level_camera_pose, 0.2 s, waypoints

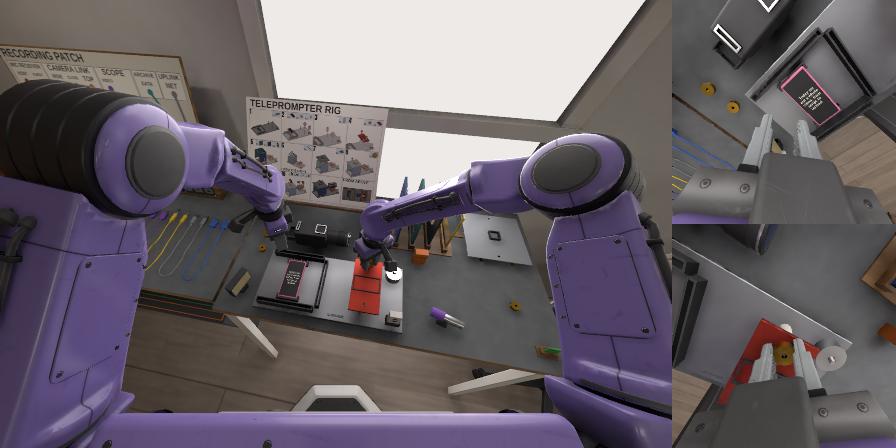R 98 644 365, -1 100 1, 86 0 51, 24. L -159 573 394, -1 100 -1, 43 0 -90, 29. Base. Head 0 52. Camera 1530, 0 78 62, 100 0 0
R525661341499600501586500551024 L460643348499600499543500410029 B500500500 E500500

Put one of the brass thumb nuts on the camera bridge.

R525661342500600501600500491000 L460643349499600499543500410029
